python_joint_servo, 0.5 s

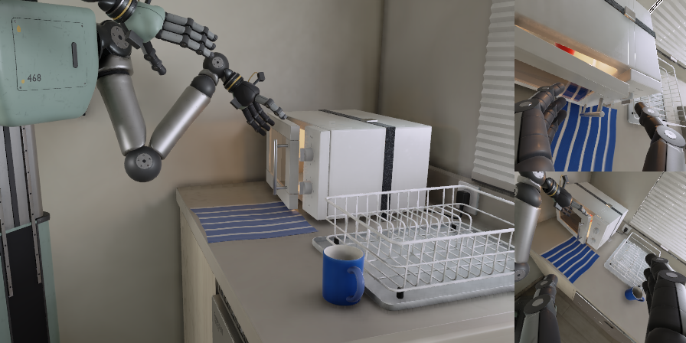R joints 154 32 -139 130 -1 6 -166, 468 51 463, 31 76 -57, 93 -11 35, 126, tips 0 -75 145, 23 74 147, 0 74 147, -23 74 147. L joints 21 -10 49 138 -7 -102 101, 461 502 277, 66 31 -69, 70 -59 40, 104, tips 0 62 145, 23 -60 147, 0 -59 147, -23 -60 147. Torso joints 897. Camera 1093 -802 466, -45 86 -23, 88 47 1
right.servo_j([2.695, 0.551, -2.417, 2.267, -0.014, 0.113, -2.897])
right.gripper.move(0.126)
right.move_thumb(0.000, -0.075, 0.145)
right.move_index(0.023, 0.074, 0.147)
right.move_middle(0.000, 0.074, 0.147)
right.move_ring(-0.023, 0.074, 0.147)
left.servo_j([0.365, -0.174, 0.851, 2.417, -0.122, -1.788, 1.758])
left.gripper.move(0.104)
left.move_thumb(0.000, 0.062, 0.145)
left.move_index(0.023, -0.060, 0.147)
left.move_middle(0.000, -0.059, 0.147)
left.move_ring(-0.023, -0.060, 0.147)
torso.move(0.897)

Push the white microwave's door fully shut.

left.servo_j([0.348, -0.147, 0.796, 2.302, -0.175, -1.705, 1.671])
left.move_middle(0.000, -0.060, 0.147)
